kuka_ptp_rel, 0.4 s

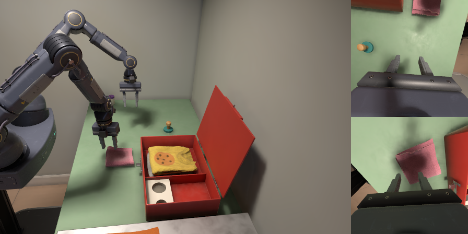R joints -33 60 0 102 -42 32 -4, 415 32 79, 10 -3 -99, 95 -28 10, 47. L joints 23 40 13 86 -15 55 -94, 518 277 168, 0 -28 -96, -100 0 0, 51. Torso joints 578. Base. Camera 510 -936 815, 18 84 -51, 98 -17 7

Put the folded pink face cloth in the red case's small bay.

R: PTP_REL {A1 0.88, A2 1.73, A3 -0.60, A4 2.47, A5 -7.16, A6 -5.24, A7 -7.74}
